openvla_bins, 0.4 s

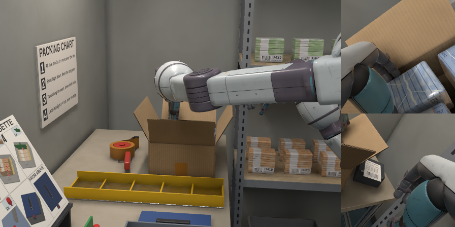R 377 -23 1894, -15 89 43, -61 -43 67, 40, tips 21 28 153, 30 88 155, 6 88 154. L 11 41 1865, -2 97 23, -7 23 -97, 82, tips 21 -6 153, 30 -110 155, 6 -109 154. Base. Camera 660, 1 -97 -25

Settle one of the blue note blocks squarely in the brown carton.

128 128 128 128 128 128 86 128 128 128 128 128 128 128 128 128 128 129 129 136 128 127 177 128 128 128 128 128 128 128 128 128 128 128 128
